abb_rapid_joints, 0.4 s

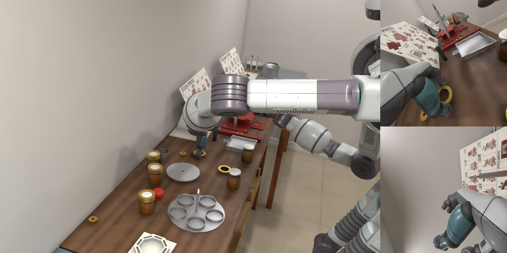R joints 4 7 26 112 138 -45 13, 530 -358 301, 25 67 70, 94 -35 1, 80, tips 21 8 153, 34 109 154, 9 108 154. L joints 103 16 -123 80 116 -21 -33, 703 -118 20, 0 0 -100, -21 98 0, 50, tips 21 -22 153, 34 -92 154, 9 -93 154. Torso joints 523. Base. Camera 307 1305 862, 27 -86 -43, -94 -33 7
T_ROB_R: MoveAbsJ [3.8,7.1,25.6,111.7,138.2,-45.4,13.1], vmax, fine, tool0;
T_ROB_R: g_MoveTo 80.3;
T_ROB_R: Set_thumb [20.9,7.8,152.8];
T_ROB_R: Set_index [33.8,108.7,154.2];
T_ROB_R: Set_middle [9.3,108.2,154.4];
T_ROB_L: MoveAbsJ [103.2,15.9,-123.0,79.7,116.3,-21.5,-32.9], vmax, fine, tool0;
T_ROB_L: g_MoveTo 50.3;
T_ROB_L: Set_thumb [21.2,-21.6,153.0];
T_ROB_L: Set_index [34.1,-92.1,154.5];
T_ROB_L: Set_middle [9.1,-92.6,154.1];
Set_torso [523.3];
Set_base [0.0,0.0,0.0];

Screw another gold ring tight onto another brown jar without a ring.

T_ROB_R: MoveAbsJ [3.6,7.0,25.6,111.7,138.2,-45.4,13.0], vmax, fine, tool0;
T_ROB_R: g_MoveTo 80.1;
T_ROB_R: Set_thumb [21.0,7.9,152.9];
T_ROB_R: Set_index [33.5,109.3,154.2];
T_ROB_R: Set_middle [9.3,108.0,154.4];
T_ROB_L: MoveAbsJ [110.8,20.2,-123.6,89.2,116.6,-23.2,-30.6], vmax, fine, tool0;
T_ROB_L: g_MoveTo 34.9;
T_ROB_L: Set_thumb [23.3,-47.3,148.0];
T_ROB_L: Set_index [32.8,-78.2,152.5];
T_ROB_L: Set_middle [8.1,-78.7,151.2];
Set_base [0.1,0.1,0.0];
